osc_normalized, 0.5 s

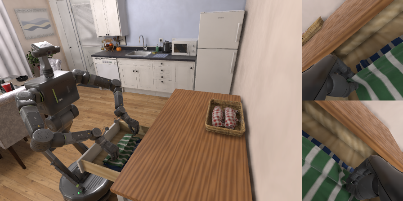R 526 -106 787, 11 0 -99, 99 -2 11, 0, tips 15 37 125, 22 50 126, 4 48 126, -12 47 122, -28 49 110. L 544 158 790, 11 0 -99, -99 2 -11, 0, tips 14 -42 124, 23 -50 126, 5 -49 126, -12 -47 122, -28 -49 109. Base. Camera 1111 -766 1674, -35 81 -48, 93 37 -6

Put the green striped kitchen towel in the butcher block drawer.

[0.026, 0.004, -0.018, 0.001, 0.024, 0.001, 1.00, 0.000, 0.000, 0.000, 0.000, 0.000, 0.000, 0.000, 0.000, 0.000, 0.000, 0.000, 0.000, 0.000, 0.000, 0.000, 0.027, 0.004, -0.014, -0.010, 0.019, -0.001, 1.00, 0.000, 0.000, 0.000, 0.000, 0.000, 0.000, 0.000, 0.000, 0.000, 0.000, 0.000, 0.000, 0.000, 0.000, 0.000, 0.000, 0.000, 0.000]
